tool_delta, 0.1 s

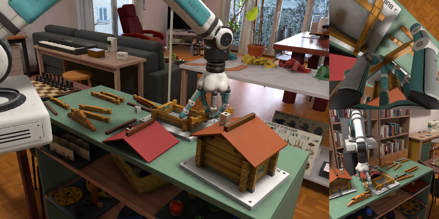R 165 378 864, 0 100 0, 53 0 -85, 9, tips 0 -13 146, 90 -29 145, 7 10 146, -7 10 145, -97 -32 142. Base. Camera 470, 1 39 92, 100 -3 0

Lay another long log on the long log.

R495490499500500482491t500517489i500500500m495486491r505487492l497499498 B500500500
